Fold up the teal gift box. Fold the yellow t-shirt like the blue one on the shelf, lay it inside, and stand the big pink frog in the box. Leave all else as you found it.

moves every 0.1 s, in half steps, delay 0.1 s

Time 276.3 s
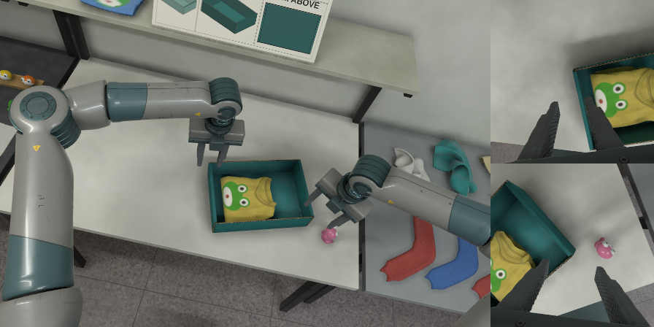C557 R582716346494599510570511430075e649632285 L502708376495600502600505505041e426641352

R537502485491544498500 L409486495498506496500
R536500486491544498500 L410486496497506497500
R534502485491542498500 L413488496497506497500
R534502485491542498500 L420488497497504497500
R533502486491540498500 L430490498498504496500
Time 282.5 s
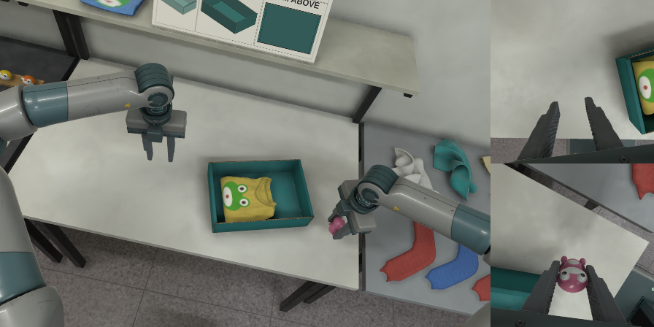C557 R596727341500600500514500401042e652636282 L472704375499600500600501498041e395643340

R467444532
R451462547
R439482558500502500500
R434492564
R432498563
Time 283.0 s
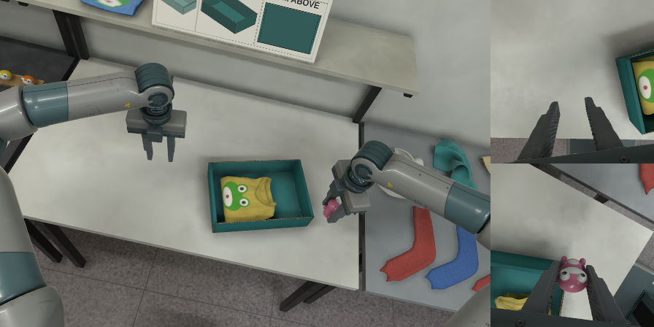C557 R588717350500600500514500401042e646630288 L472704375499600500600501498041e395643340

R434498564e434498570
R434498564e432498566
R435498563502502501500
R436502561
R443510556
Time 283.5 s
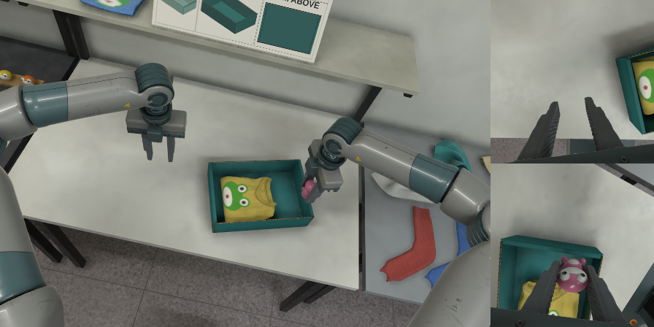C557 R573717364500600499513499401042e632629303 L472704375499600500600501498041e395642340

R453526544
R468538531
R483548517
R495554506
R500558500
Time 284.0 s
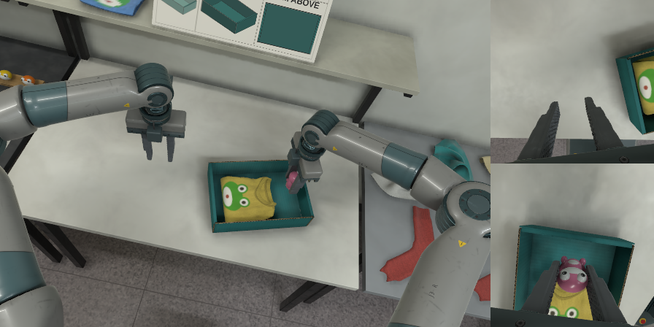C557 R565724372500600500513500401042e622634312 L472704375500600500600500498041e395643340

R500558497e492532515
R500556497
R500552497
R500542497
R501532498
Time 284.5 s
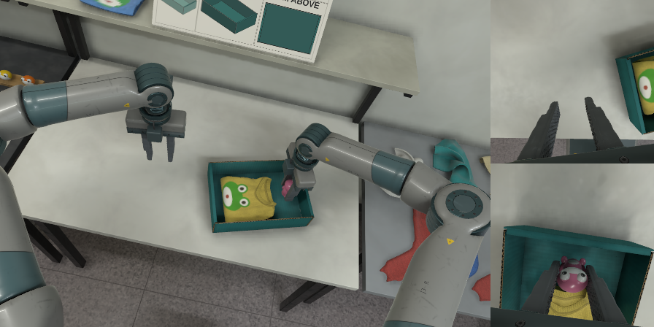C557 R565737372500600500513500401042e621640314 L472704375500600500600500498041e395642340

R501522498
R501518498
R500516497
R500514497
R501512498
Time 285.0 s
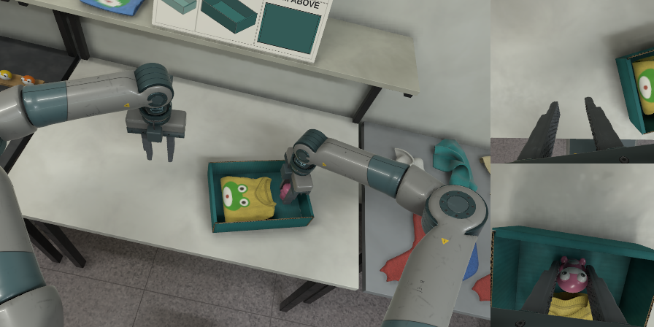C557 R565742372500600500513500401042e621643315 L472704375500600500600500498041e395642340

R501510498
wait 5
R501498498
hold
hold
R503498497500502500529
hold
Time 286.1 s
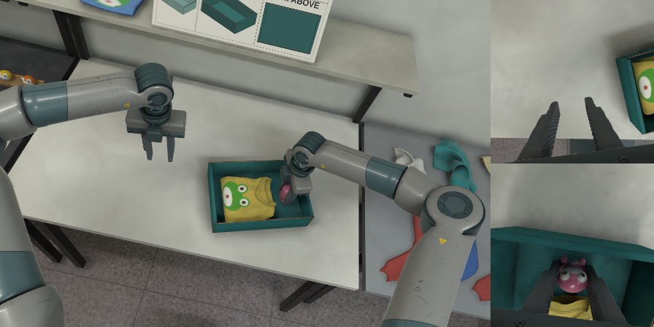C557 R565744372500600500513500401042e621645315 L472704375500600500600500498041e395642340

hold
R500498497
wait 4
R501494498
R501488498
R501474498
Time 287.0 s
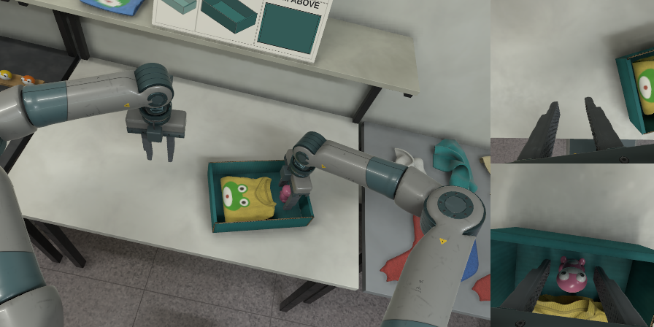C557 R565744372500600500512500401071e621645315 L472704375500600500600500498041e395642340

R500460497
R500442497
R500430497e495460493
R500420497e497458492
R500416497e495456490
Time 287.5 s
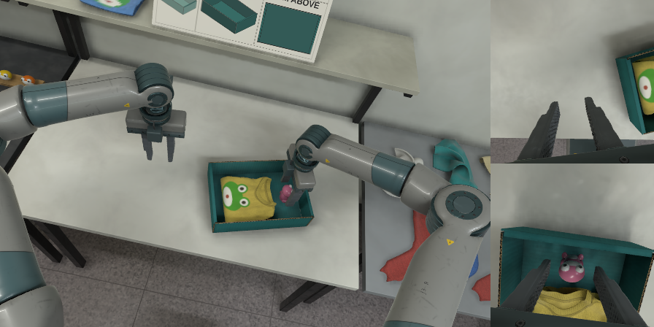C557 R566735372500600500512500401071e622640314 L472704375500600500600500498041e395642340

R501416496
R505418494
R516422482
R530428468
R546442450500502500500
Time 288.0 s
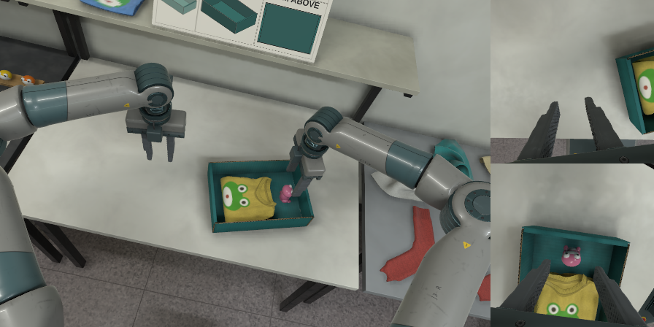C557 R566718371500600500512500401071e623630310 L472704375500600500600500498041e395643340

R560456438500504500500
R567466429e564480436
R571472424498504499500
R571472424498504499500
R570474426498504499500
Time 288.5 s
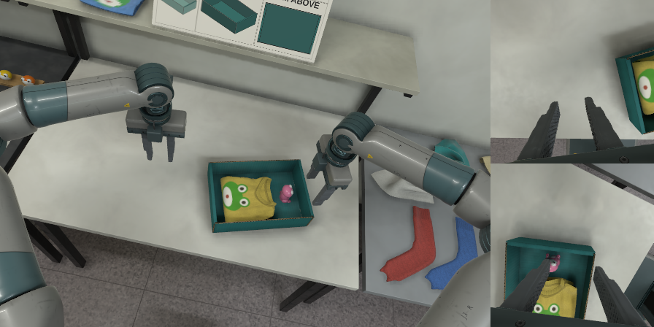C557 R578708359500600501510501400071e636624297 L472704375500600500600500498041e395643340

R563476433500504500500
R553480443
R539484455497504500500
R528488468
R516492482
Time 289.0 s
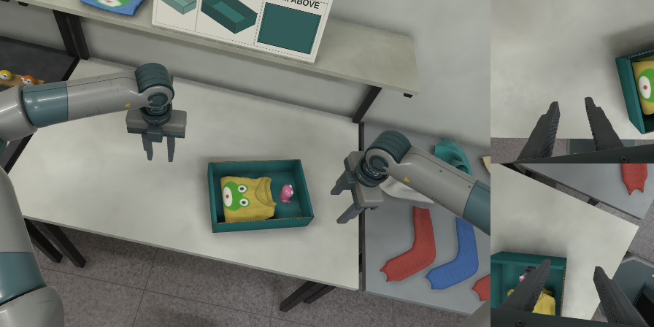C557 R591704346500600501507501400071e648624282 L472704375500600500600500498041e395643340

R508496491
hold
hold
hold
hold
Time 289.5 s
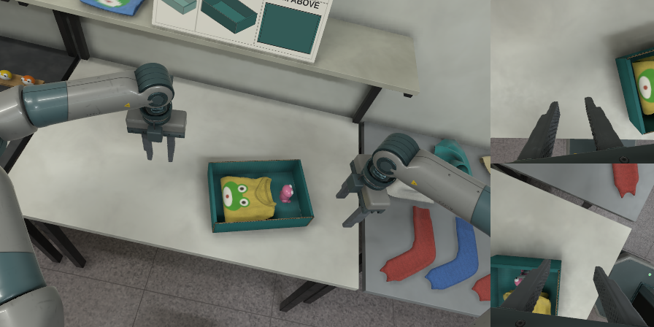C557 R593703343500600500506500400071e649624280 L472704375499600500600501498041e395643340

hold
hold
hold
hold
hold
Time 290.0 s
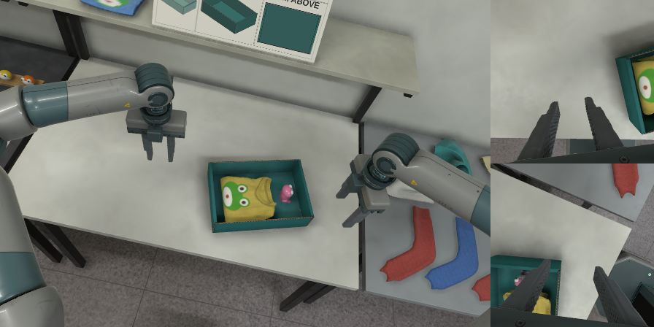C557 R593703344500600500506500400071e649624280 L472704375499600500600501498041e395643340

hold
hold
hold
hold
hold
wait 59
done
